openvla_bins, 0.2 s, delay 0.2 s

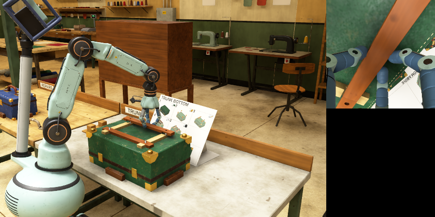R -70 78 1629, -4 95 30, 67 -19 72, 30, tips 0 -29 147, 16 12 144, -15 12 144. Base. Camera 774, -1 -95 -31

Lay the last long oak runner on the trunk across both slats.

128 130 129 128 128 128 26 128 128 128 128 128 128 128 128 128 128 128 128
